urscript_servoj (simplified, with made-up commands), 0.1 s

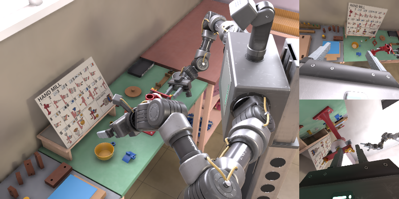R joints 39 74 -108 119 34 31 58, 343 -241 828, 42 91 0, -87 41 27, 39. L joints 123 67 -93 130 -59 2 -55, 511 272 1116, 60 -45 -66, -60 -80 0, 110. Torso joints 664. Base. Camera 318 1047 1908, 8 -75 -65, -99 -10 0
right: servoj([0.6754, 1.2911, -1.8902, 2.0699, 0.5852, 0.5445, 1.0209])
right: rq_move(165)
left: servoj([2.1386, 1.1628, -1.6315, 2.2767, -1.0287, 0.0278, -0.9655])
left: rq_move(0)
set_torso([0.664])
set_base([0.000, 0.000, 0.0000])

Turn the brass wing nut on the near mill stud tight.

right: servoj([0.6700, 1.2886, -1.8870, 2.0661, 0.5904, 0.5498, 0.5570])
set_base([0.000, 0.000, -0.0002])
